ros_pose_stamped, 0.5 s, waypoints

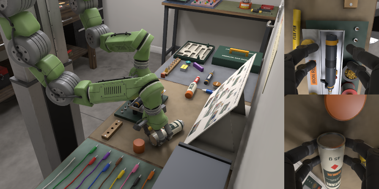R 505 -30 887, 8 20 -98, -94 35 0, 36, tips 18 -26 146, 18 26 146, -18 27 146, -18 -27 146. L 355 86 945, 1 -10 -99, -100 -1 -1, 48, tips 18 33 147, 18 -31 146, -18 -38 146, -18 38 146. Base. Camera 791 -670 1551, -41 72 -56, 87 49 1
right_pose: {position: {x: 0.5051, y: -0.0296, z: 0.8872}, orientation: {x: -0.565, y: 0.818, z: 0.060, w: 0.088}}
right_gripper: {position: 0.0363}
right_thumb: {thumb_x: 0.0184, thumb_y: -0.0261, thumb_z: 0.1458}
right_index: {index_x: 0.0184, index_y: 0.0262, index_z: 0.1462}
right_middle: {middle_x: -0.0184, middle_y: 0.0269, middle_z: 0.1460}
right_ring: {ring_x: -0.0184, ring_y: -0.0270, ring_z: 0.1457}
left_pose: {position: {x: 0.3555, y: 0.0863, z: 0.9447}, orientation: {x: 0.711, y: -0.701, z: 0.038, w: 0.033}}
left_gripper: {position: 0.0479}
left_thumb: {thumb_x: 0.0182, thumb_y: 0.0328, thumb_z: 0.1465}
left_index: {index_x: 0.0184, index_y: -0.0311, index_z: 0.1463}
left_middle: {middle_x: -0.0184, middle_y: -0.0379, middle_z: 0.1463}
left_ring: {ring_x: -0.0184, ring_y: 0.0384, ring_z: 0.1462}
base: {forward: 0.0000, left: 0.0000, turn_left: 0.000}

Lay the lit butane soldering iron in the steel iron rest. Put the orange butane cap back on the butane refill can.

right_pose: {position: {x: 0.5051, y: -0.0297, z: 0.8870}, orientation: {x: -0.565, y: 0.818, z: 0.060, w: 0.087}}
right_gripper: {position: 0.0212}
right_thumb: {thumb_x: 0.0184, thumb_y: 0.0119, thumb_z: 0.1258}
right_index: {index_x: 0.0184, index_y: -0.0256, index_z: 0.1117}
right_middle: {middle_x: -0.0184, middle_y: -0.0251, middle_z: 0.1131}
right_ring: {ring_x: -0.0184, ring_y: 0.0254, ring_z: 0.1127}
left_pose: {position: {x: 0.3556, y: 0.0861, z: 0.9567}, orientation: {x: 0.711, y: -0.701, z: 0.038, w: 0.034}}
left_gripper: {position: 0.0511}
left_thumb: {thumb_x: 0.0182, thumb_y: 0.0333, thumb_z: 0.1466}
left_index: {index_x: 0.0184, index_y: -0.0341, index_z: 0.1463}
left_middle: {middle_x: -0.0184, middle_y: -0.0329, middle_z: 0.1463}
left_ring: {ring_x: -0.0184, ring_y: 0.0334, ring_z: 0.1460}
base: {forward: 0.0000, left: 0.0001, turn_left: 0.000}
